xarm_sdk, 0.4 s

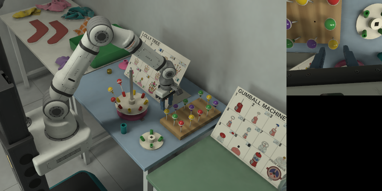R 539 -216 135, 4 0 -100, -100 -8 -4, 43. Base. Camera -301 -1086 1191, 48 60 -64, 78 -62 0
arm.set_servo_cartesian([538.6, -215.9, 134.6, -177.6, -0.1, -85.3])
arm.set_gripper_position(332)
base.move(0.0, 0.0, 0.0)

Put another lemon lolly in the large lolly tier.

arm.set_servo_cartesian([541.4, -216.3, 98.9, -177.5, -0.1, -85.3])
